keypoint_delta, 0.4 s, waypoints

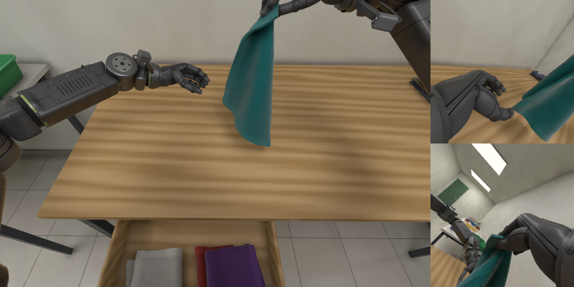R 92 132 390, -76 64 9, -64 -77 8, 0, tips 12 36 105, 18 44 106, 3 42 107, -11 38 102, -22 39 91. L -37 335 463, 86 41 -31, -34 0 -94, 36, tips 12 -15 104, 17 -64 105, 3 -64 105, -10 -64 102, -23 -66 92. Base. Head 0 52. Camera 1319, 0 79 61, 100 0 0

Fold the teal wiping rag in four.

R500500500t508542471i497475486m502484490r500500500l500500500 L511504499499500495502500504t500500500i500500500m500501500l500500500 E500500
